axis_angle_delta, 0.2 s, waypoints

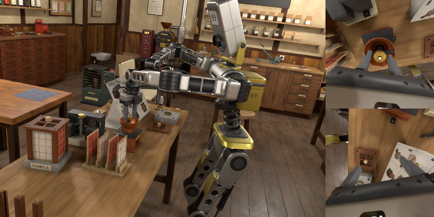R 421 -161 192, 0 0 -100, 97 22 0, 110. L 504 39 165, 1 0 -100, -66 -75 0, 44. Base. Camera 422 1307 663, -6 -94 -33, -99 2 11

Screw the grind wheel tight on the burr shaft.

right position: 0.0 0.0 0.0
left position: 0.0 0.0 0.0; rotation: 0.00 0.02 1.00 29.5
base: 0.0 0.0 0.0
